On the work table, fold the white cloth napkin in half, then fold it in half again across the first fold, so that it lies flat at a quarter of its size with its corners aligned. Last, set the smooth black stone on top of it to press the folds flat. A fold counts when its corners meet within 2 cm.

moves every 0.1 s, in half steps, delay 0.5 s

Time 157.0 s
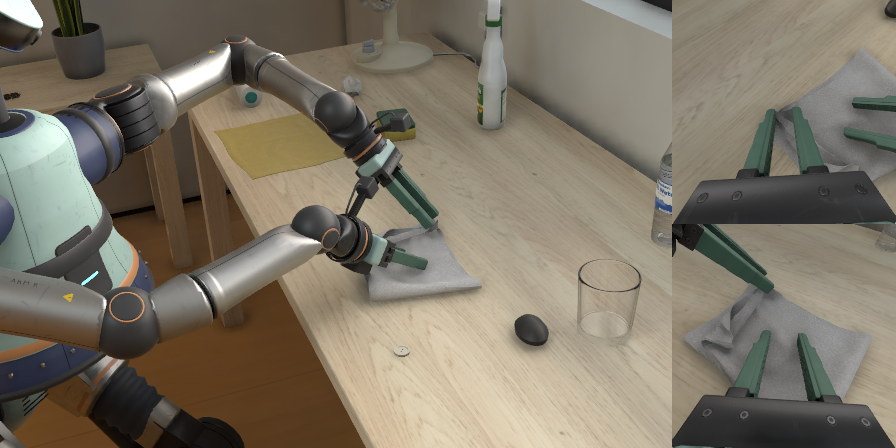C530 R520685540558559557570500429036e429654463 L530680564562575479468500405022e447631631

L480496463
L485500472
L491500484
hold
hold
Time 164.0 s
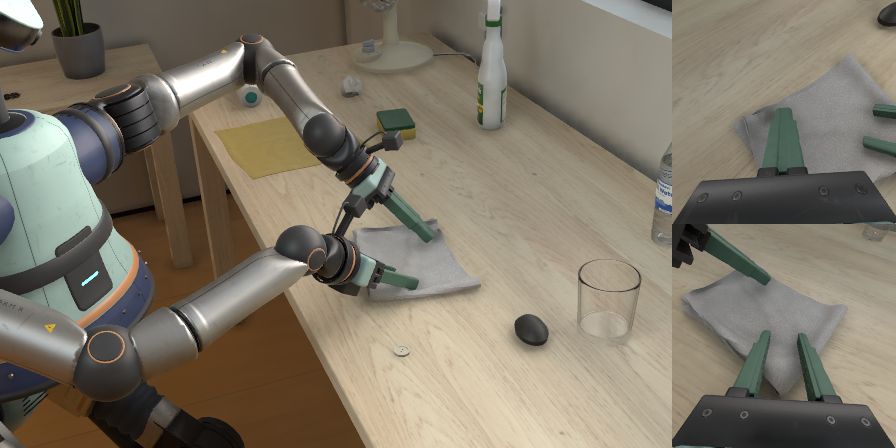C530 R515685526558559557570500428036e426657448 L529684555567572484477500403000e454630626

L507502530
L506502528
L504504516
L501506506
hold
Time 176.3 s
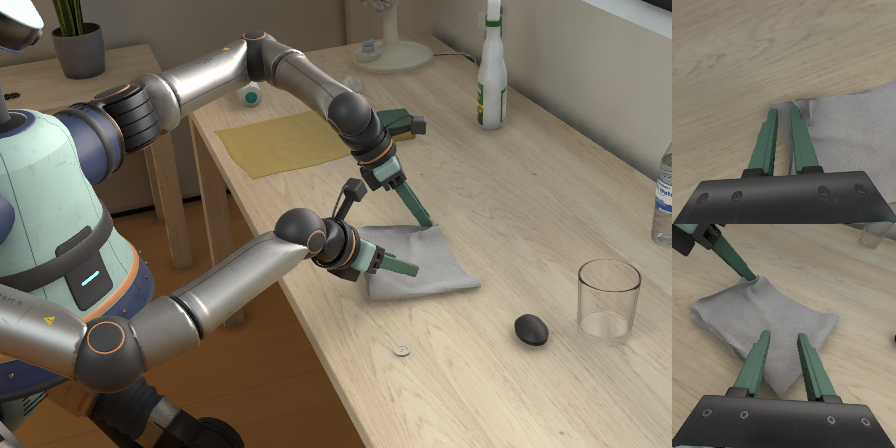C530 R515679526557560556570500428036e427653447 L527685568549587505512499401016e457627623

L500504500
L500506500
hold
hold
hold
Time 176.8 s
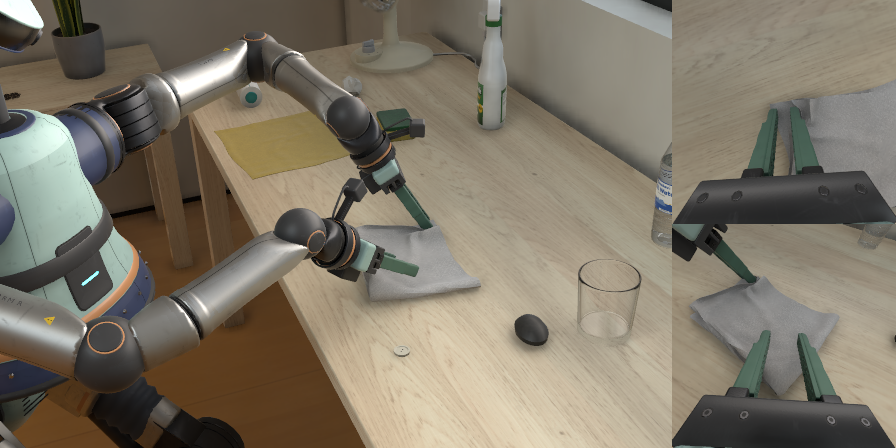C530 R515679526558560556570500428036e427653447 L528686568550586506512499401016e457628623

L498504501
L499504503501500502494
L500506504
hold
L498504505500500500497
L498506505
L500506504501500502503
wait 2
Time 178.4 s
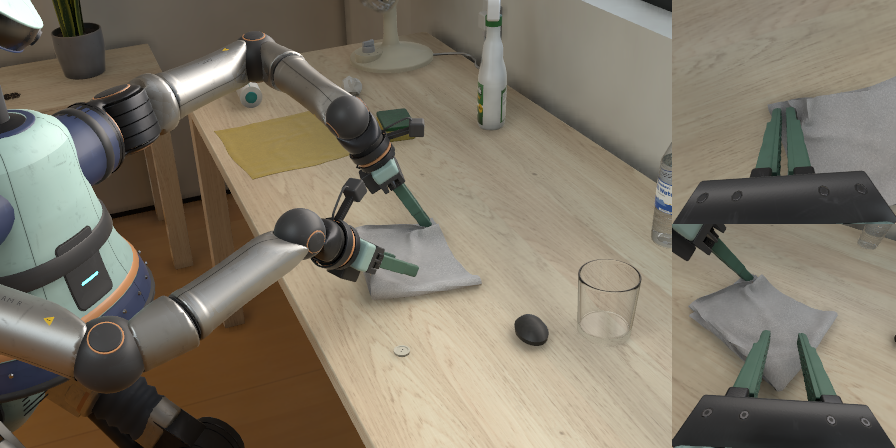C530 R515679526558559556570500428036e427653447 L527686569550586506512499401006e457628624

L500498500497500499500
hold
hold
hold
hold
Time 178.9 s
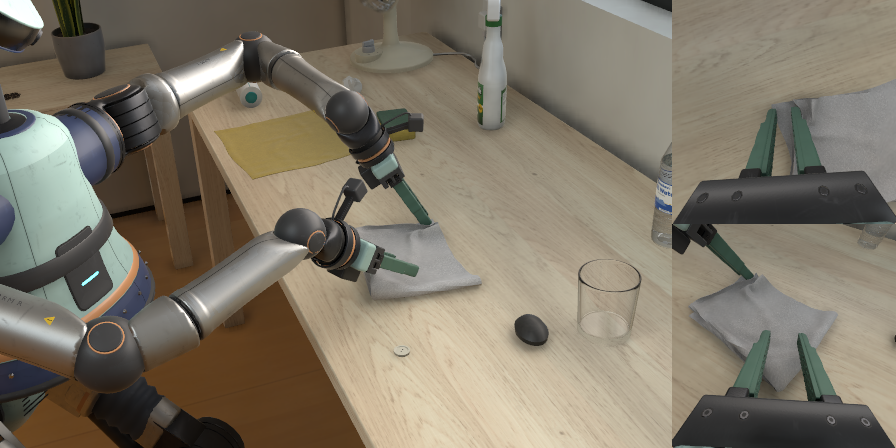C530 R515679526557560556570500428036e427653447 L527685570550586504513496401019e455628625

L501502502
L500504500501502502500
L500504500
L500504500
L500506500
L500506500
L500504500
L500504500
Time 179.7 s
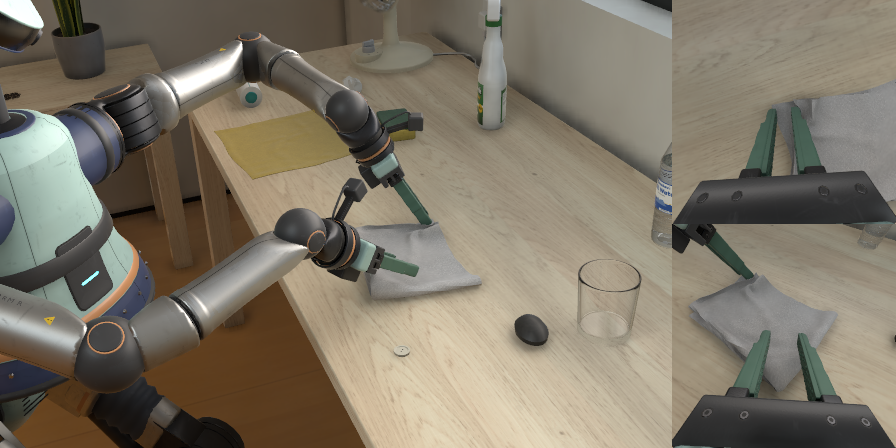C530 R515679526557560556570500428036e427653447 L527685570550587503512496401019e455628625

L500506500
L500508500
L498508501
L499506503
L498506505498500501493
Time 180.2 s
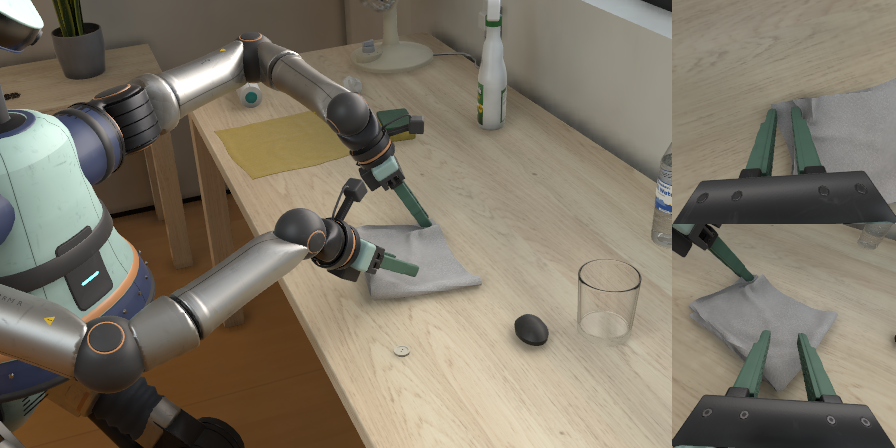C530 R515679526558560556570500428036e427653447 L527686570550587503512496401019e455628625

hold
L498506505498500501497
L498506505498500501494
L498506505498500501500
L499506503498500501506
L499506503498500501500
hold
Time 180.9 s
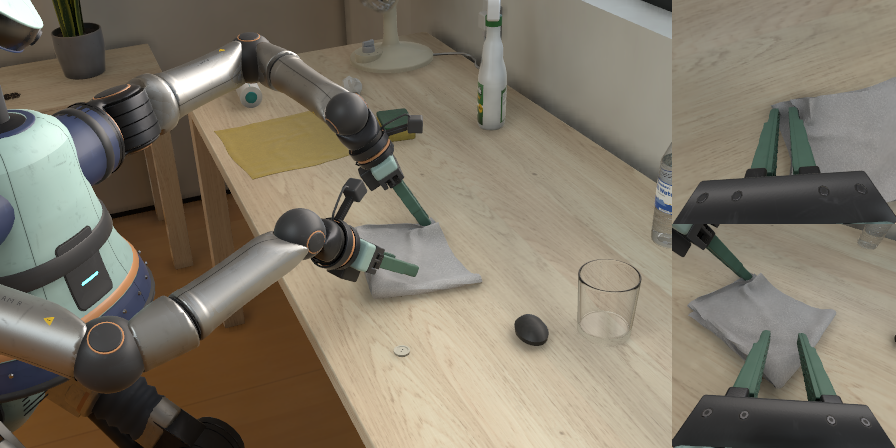C530 R515679526558559556570500428036e427653447 L527686571550586502512495401010e454629626

hold
hold
L499498503
L499492503
L500492500
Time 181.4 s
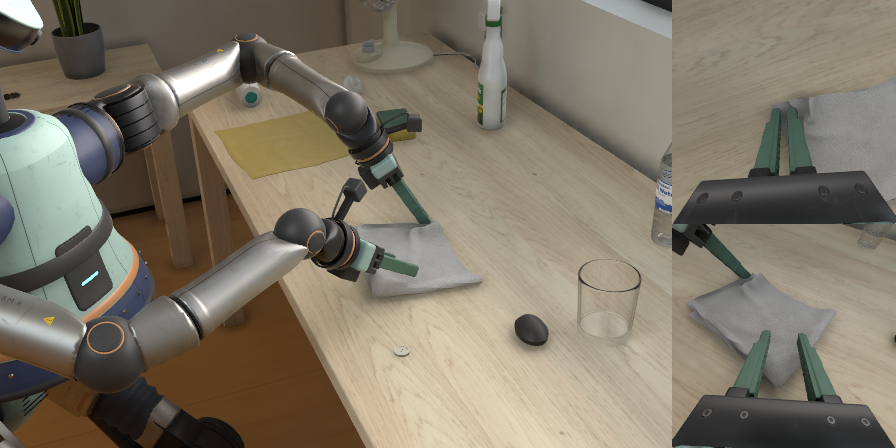C530 R515679526558559556570500428036e427653447 L527686571551586500512493401008e453629627

hold
hold
R499510507 L500486500
R499518514 L503472496500500500492
R498522513 L507466483507500501500
R498520505 L512470468513498502500
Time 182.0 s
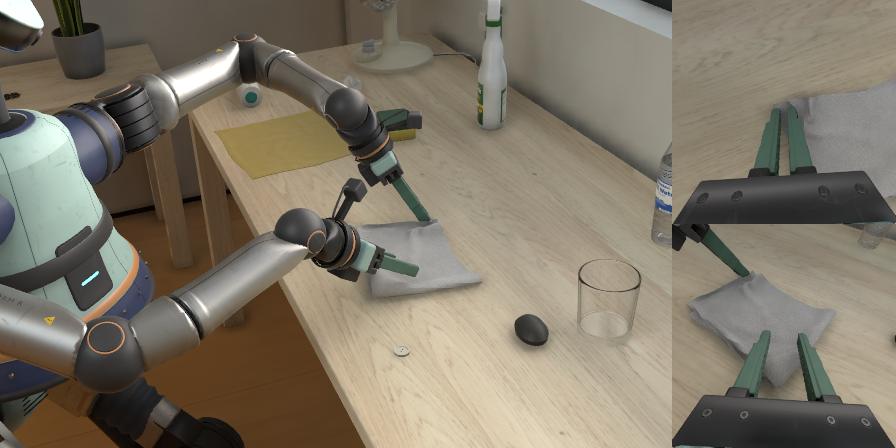C530 R515679526557560556570500428036e427653447 L527685572550586500512493401008e453629627

R500516500 L515486453510498501500
R500510500 L517504447504500500500
R500506500 L513518457
R500504500 L507526471
L502524495
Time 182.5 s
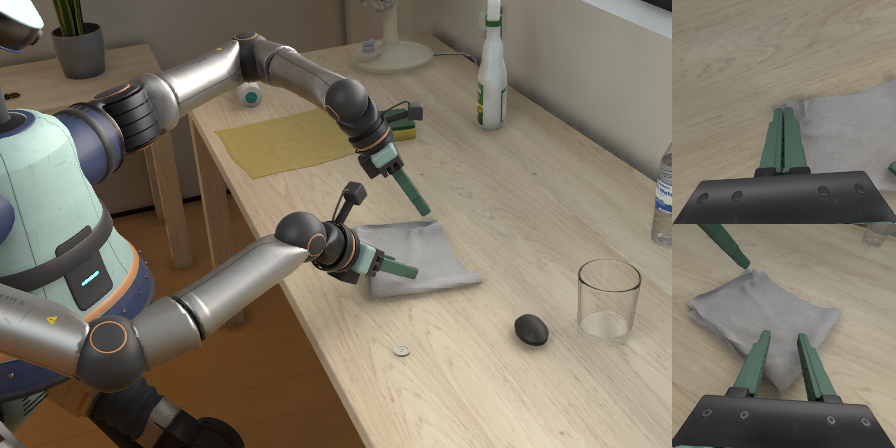C530 R515682528557560556570500428036e427655449 L528679569550587503512497401000e457627623

L500520512
L496514523
L494510526
L493506529
L491502530
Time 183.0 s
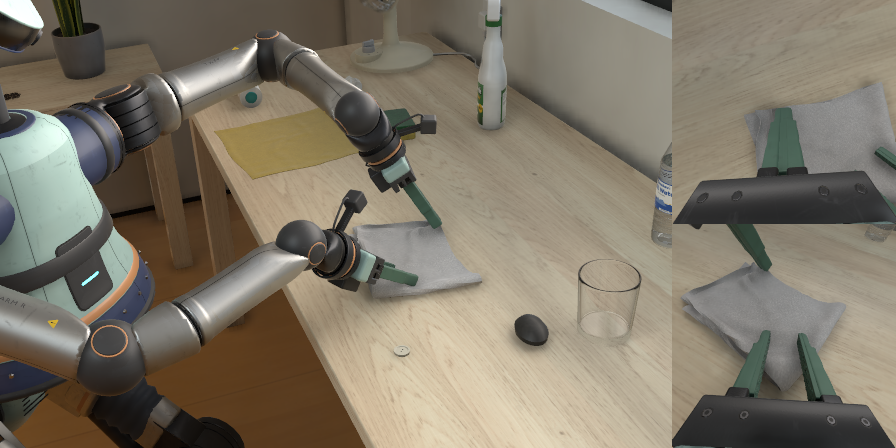C530 R515685528558560556570500428036e427656449 L531682559550587506513500401000e465626616

L492500532
L492500532
L491500530
L491498530
L492492527
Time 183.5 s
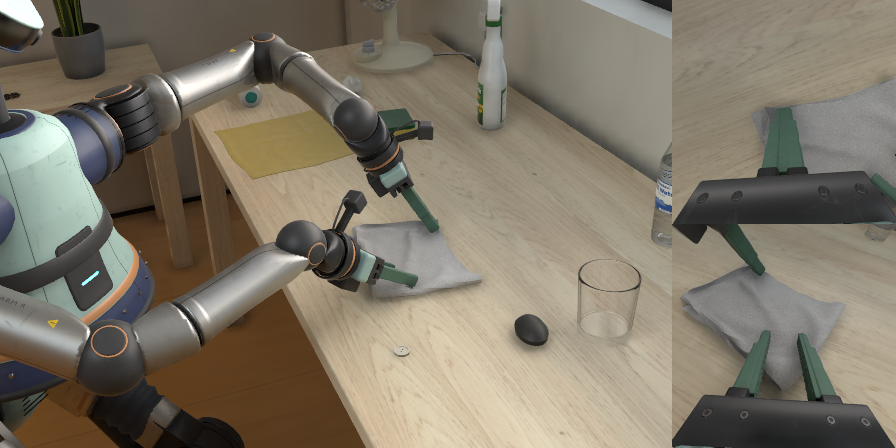C530 R515685528557560556570500428036e426656449 L530685565550587506513500401000e460627621

L495482523500500500520
L498468517
L499460507500500500540
L501460497
L502464492
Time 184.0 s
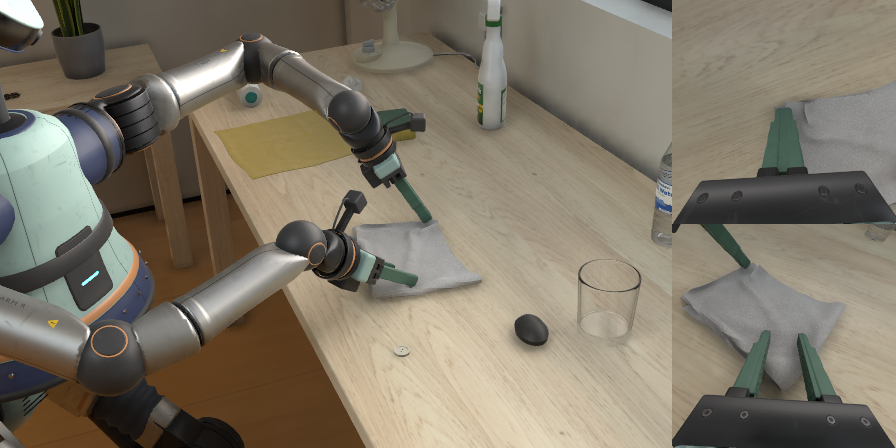C530 R515685528557560556570500428036e426656449 L527685574550587506513500401000e454629626

L502478492
hold
hold
L500500500
L502500495501500502460
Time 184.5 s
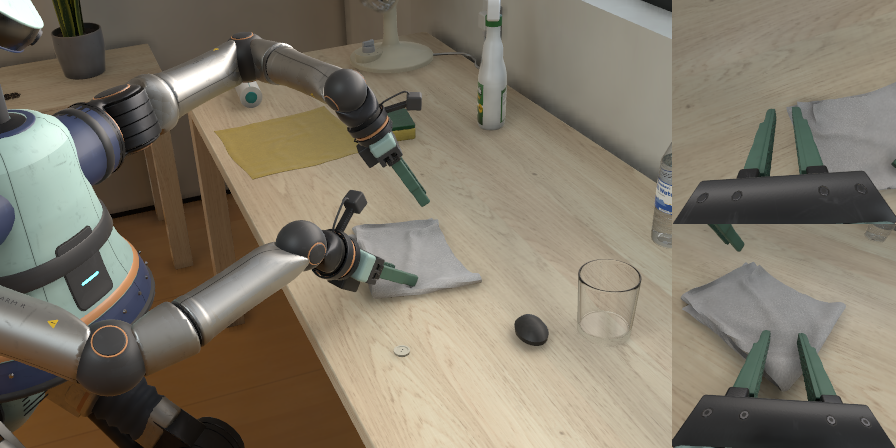C530 R515685528557560556570500428036e427656449 L527676576550587506512500401030e453628627

R500502500 L512508471499500507500
R500504500 L523518442499500514500e552476453
R500506500 L526530431497500520500e561472440
R499506498 L523536437498500517500e553482442
L514540458499500514500e536500458
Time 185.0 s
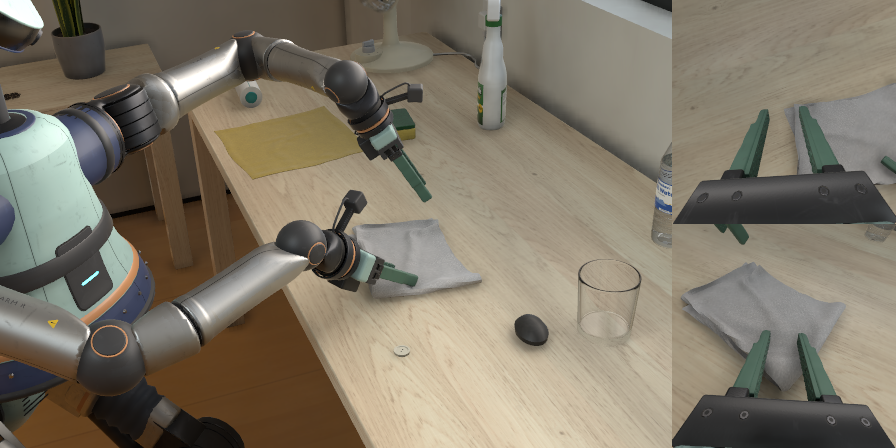C530 R515685528558560556570500428036e427656449 L527674575549587506512500401035e454628626

R500506500 L506534478499500510500e521506475
L503526496498500505500e504508495
L500518512e495504507
L496510518
L495506521
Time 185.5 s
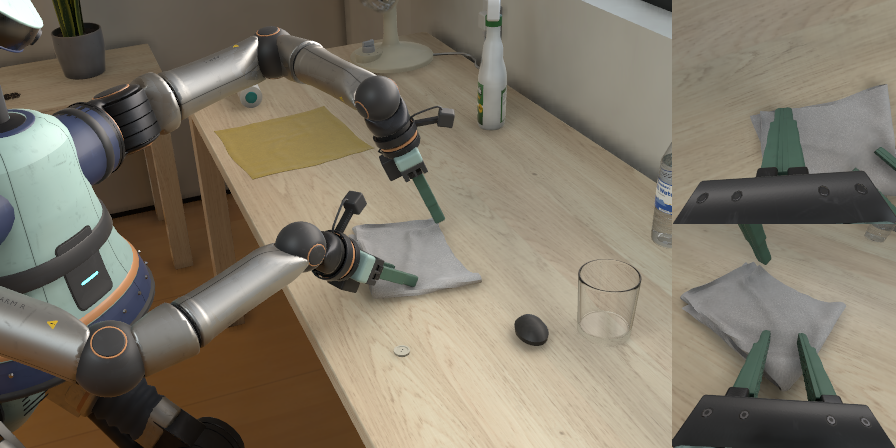C530 R515685528558559556570500428036e426656449 L533682560536593505513500401000e467624613

L495504523
L494502526
L492502527
L491502525
L491502525
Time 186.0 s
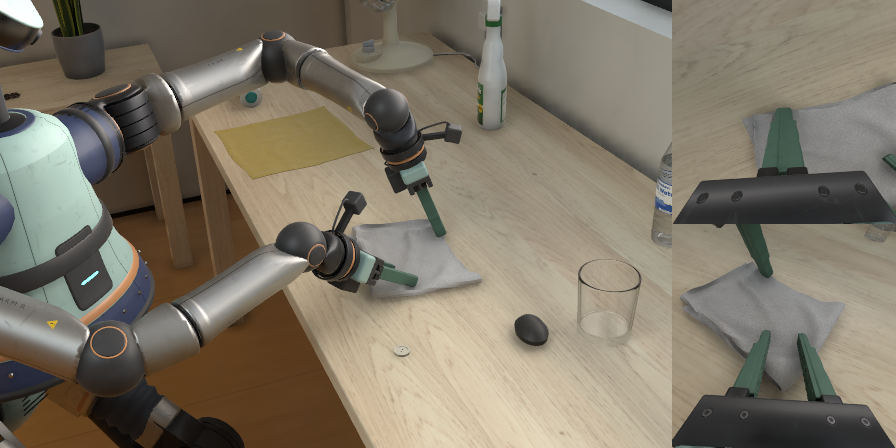C530 R515685528558559556570500428036e426656449 L532686562534594504512500401000e466625614

L491502525
L492502523
L494502522
L495496516
L495486512501500497520
